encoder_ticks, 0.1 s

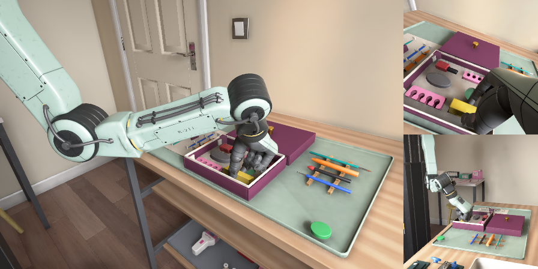R joints 36 18 89 28 -98 -34, 539 -197 41, -26 24 -94, 96 20 -21, 9, tips 20 37 149, 21 76 150, 8 54 78, -13 51 69. Torso joints 675. Camera 206 -623 422, 42 79 -45, 86 -50 -7
2460,2253,3058,2369,932,1656,9,20,37,149,21,76,150,8,54,78,-13,51,69,675

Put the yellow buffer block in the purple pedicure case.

2459,2253,3058,2369,932,1657,8,20,37,149,21,76,150,8,54,78,-13,51,69,675
